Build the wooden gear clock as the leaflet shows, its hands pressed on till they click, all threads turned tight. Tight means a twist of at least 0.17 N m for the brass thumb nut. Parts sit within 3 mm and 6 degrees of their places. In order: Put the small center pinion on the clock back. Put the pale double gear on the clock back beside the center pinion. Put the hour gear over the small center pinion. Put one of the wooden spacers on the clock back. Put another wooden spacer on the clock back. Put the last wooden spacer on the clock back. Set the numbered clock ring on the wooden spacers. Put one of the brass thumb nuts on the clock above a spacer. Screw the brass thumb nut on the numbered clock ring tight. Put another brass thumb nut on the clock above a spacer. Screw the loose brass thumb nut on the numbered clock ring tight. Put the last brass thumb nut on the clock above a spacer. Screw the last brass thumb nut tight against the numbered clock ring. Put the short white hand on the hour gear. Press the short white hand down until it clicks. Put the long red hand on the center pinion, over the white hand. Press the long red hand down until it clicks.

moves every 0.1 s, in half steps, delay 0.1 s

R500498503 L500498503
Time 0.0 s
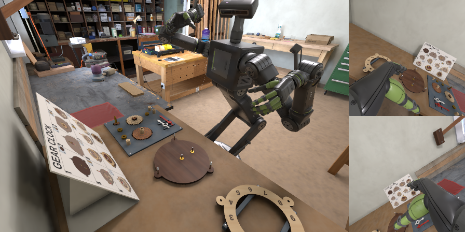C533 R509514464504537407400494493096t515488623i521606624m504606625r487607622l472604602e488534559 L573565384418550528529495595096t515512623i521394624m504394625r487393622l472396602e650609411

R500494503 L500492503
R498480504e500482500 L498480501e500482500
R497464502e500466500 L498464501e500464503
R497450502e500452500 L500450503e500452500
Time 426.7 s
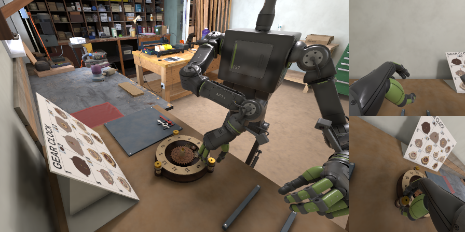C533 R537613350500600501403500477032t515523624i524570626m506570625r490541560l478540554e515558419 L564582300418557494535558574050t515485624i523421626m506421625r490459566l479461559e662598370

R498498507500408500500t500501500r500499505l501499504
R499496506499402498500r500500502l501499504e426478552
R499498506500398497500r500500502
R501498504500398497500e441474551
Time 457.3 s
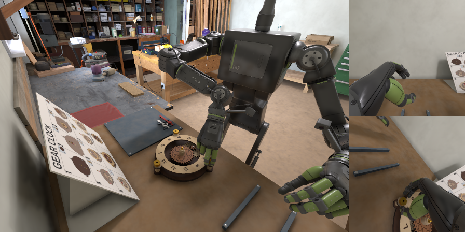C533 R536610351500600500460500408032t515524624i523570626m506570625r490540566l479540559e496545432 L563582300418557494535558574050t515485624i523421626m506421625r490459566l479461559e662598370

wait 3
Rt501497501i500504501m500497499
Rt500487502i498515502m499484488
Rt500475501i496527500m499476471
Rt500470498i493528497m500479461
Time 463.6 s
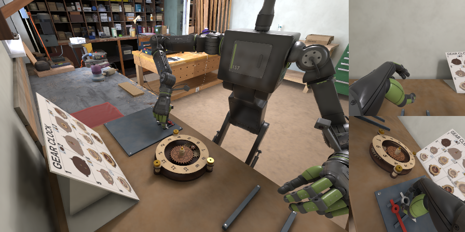C533 R491620416500600498475499403010t515530624i515567625m506544567r490540560l479540554e479541508 L563582300418557494535558574050t515485624i523421626m506421625r490459566l479461559e662598370

R501494504t500498500i500502500r500500502
Rt500497500i500503500
R500496500500504500500t500498500
R499496498500512500500t500497500i500501500m500500502r500500502l501500502
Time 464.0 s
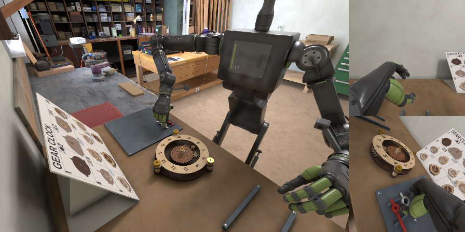C533 R491620416501600499474499404014t515528624i516570625m506544570r491540561l479539555e479541508 L563582300418557494535558574050t515485624i523421626m506421625r490459566l479461559e662598370

R499498498500520500500t500496500m500500503l500500502
R499498498501528502500r500500502
R499498498500534500500t500497501m500500502r500500502l500500502
R499498498500534500500m500500502
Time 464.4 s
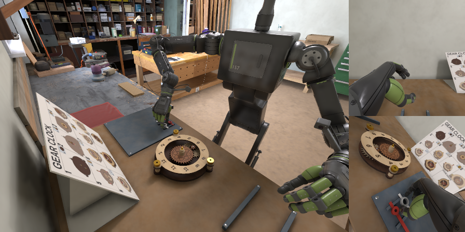C533 R490620416501600499456500410018t515524624i516570625m506544573r491540564l479539558e478543506 L563582300418557494535558574050t515485624i523421626m506421625r490459566l479461559e662598370

R499498498500528500500r499500502l500500502
R499498498500520500500
R500498500500512500500
R501498502
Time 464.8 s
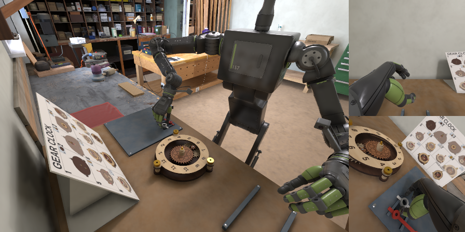C533 R490620415501600499442500419019t515523625i516570625m506543574r490540566l478539559e478545503 L563582300418557494535558574050t515485624i523421626m506421625r490459566l479461559e662598370

hold
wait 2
R499504506501502502500
R499510508t500506500i500496500
hold
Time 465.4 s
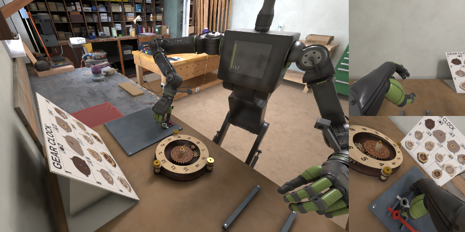C533 R490620416500600500441500419019t515523625i516570625m506543574r490540566l478539560e478545503 L563582300418557494535558574050t515485624i523421626m506421625r490459566l479461559e662598370

R501502504t500506500i500496500
Rt500505500i500496500
Rt500504499i500497499
Rt500507498i500492498m500500498r500501498l501500498
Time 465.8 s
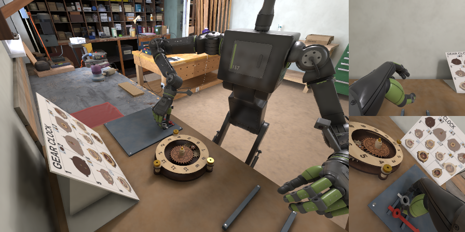C533 R490621416500600500441500419012t515528625i515567626m506543574r490540566l478539560e478546504 L563582300418557494535558574050t515485624i523421626m506421625r490459566l479461559e662598370

Rt500511497i501489497m500500497r500500497
Rt501511497m500500497l501500497
Rt501512497i502488497m500500497r500500497
Rm500500497r500500497l501500498
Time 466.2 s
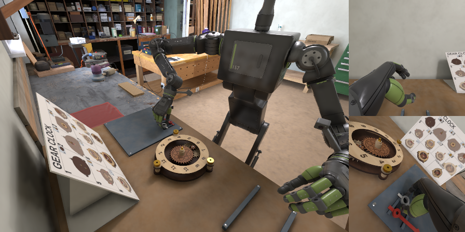C533 R490621416500600500441500419011t515529624i515566625m507544571r490540563l479539557e478546504 L563582300418557494535558574050t515485624i523421626m506421625r490459566l479461559e662598370

Rm500500497r500500497l500500498
R501496502500498500500
R501486502500492500500m500500497r500501497l500501498
R502472499500484500500
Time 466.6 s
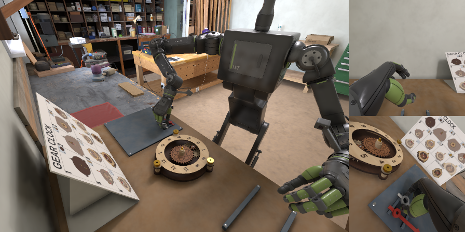C533 R490621416500600500441500419011t515529625i515566625m507544568r490540560l479540555e478545504 L563582300418557494535558574050t515485624i523421626m506421625r490459566l479461559e662598370

R502458496500474500500m500500497r500501498l500501498
R504452495500468500500
R506452488500464500500m500501498r500501498l500501498
R510456483500462500500e498470497
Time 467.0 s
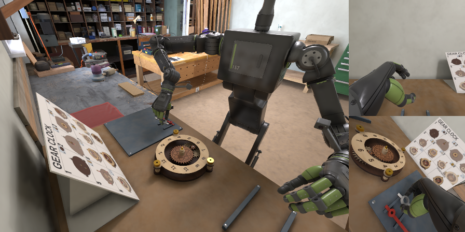C533 R490612415500600500459500409011t515529625i515566625m507544564r490541558l478541552e479540508 L563582300418557494535558574050t515485624i523421626m506421625r490459566l479461559e662598370

R509466478500462500500
R509474478500462500500m500501499r500502499
R511480477500462500500
R512484476499462498500
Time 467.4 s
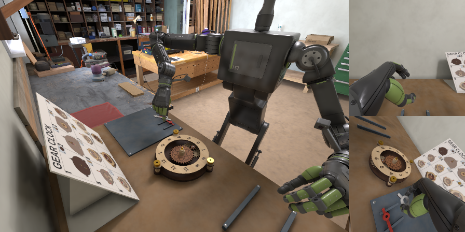C533 R492606410500600501486501401012t515529625i515566625m507545563r490542556l478542551e478535505 L563582300418557494535558574050t515485624i523421626m506421625r490459566l479461559e662598369

R513488473499462498500
R513490470500462500500
R516494468500462500500
R517496465500462500500
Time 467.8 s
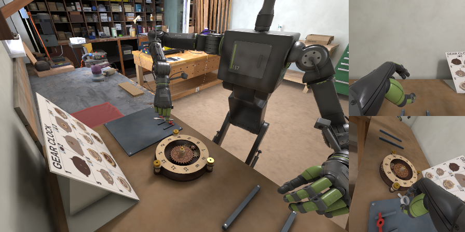C533 R494604404500600501514501401012t515529625i515566625m507546563r490543556l478542551e476533497 L563582300418557494535558574050t515485624i523421626m506421625r490459566l479461559e662598370

R517498465500462500500
R517498465497462500500e496502448
R517498465497462500500e498504450
R515498464498462501500e498516444
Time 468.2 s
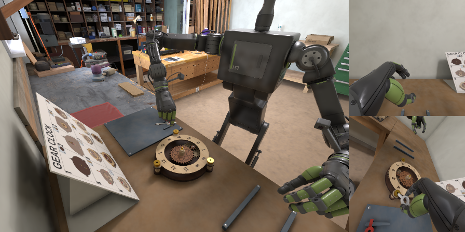C533 R498604396500600500541500409012t515529625i515566625m507546563r490543556l478542551e475534487 L563582300418557494535558574050t515485624i523421626m506421625r490459566l479461559e662598370

R518498464500462500500e501520444
R517498463500462500500
R515498464500462500500
R515500464500462500500
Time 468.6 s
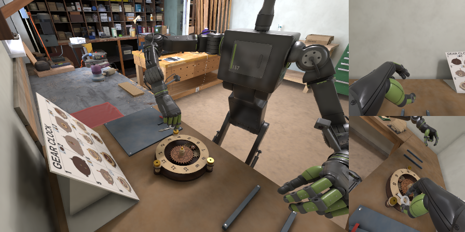C533 R501604387500600501565500424012t515529625i515566625m507546563r490543556l478542551e476538474 L563582300418557494535558574050t515485624i523421626m506421625r490459566l479461559e662598370

R515498464497462500500
R517498465497462500500
R517498465500464500500
R515498464500464500500e524506428
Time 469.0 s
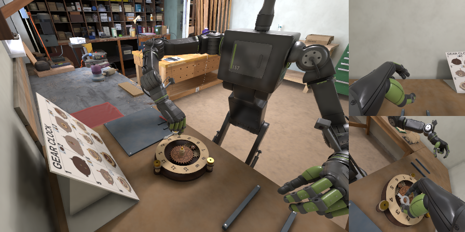C533 R504604379501600500583500445012t515529625i515566625m507546563r490543556l478542551e479542461 L563582300418557494535558574050t515485624i523421626m506421625r490459566l479461559e662598370

R515498464498462501500
R515498464498462501500
R515498464500462500500
R515500466500462500500
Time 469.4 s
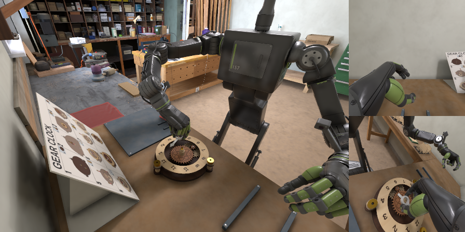C533 R508604371500600500595500470012t515529625i515566625m507546563r490543556l478542551e486544446 L563582300418557494535558574050t515485624i523421626m506421625r490459566l479461559e662598370

R513502473500462500500
R507504482498464501500
R502506493498464501500
R502506499500464500500
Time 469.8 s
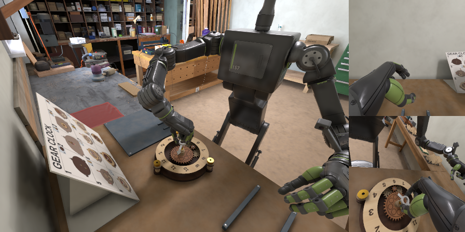C533 R510605365500600500600500497012t515529625i515566625m507546563r490543556l478542551e495546434 L563582300418557494535558574050t515485624i523421626m506421625r490459566l479461559e662598370

R501506502500464500500
R501506502500468500500
R501504502500478500500
R501502504498486501500
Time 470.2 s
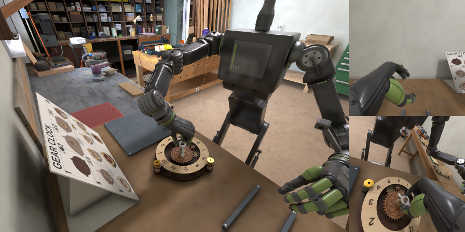C533 R510607365501600500598499520012t515529625i515566625m507546563r490543556l478542551e501547427 L563582300418557494535558574050t515485624i523421626m506421625r490459566l479461559e662598370

R499500506500492503500
hold
R500496503500500500500
hold
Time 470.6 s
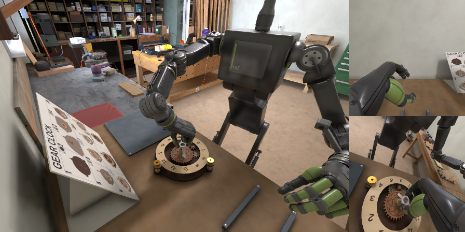C533 R510607365500600501596500527012t515529625i515566625m507546563r490543556l478542551e504547425 L563582300418557494535558574050t515485624i523421626m506421625r490459566l479461559e662598370

hold
hold
hold
R500498507
hold
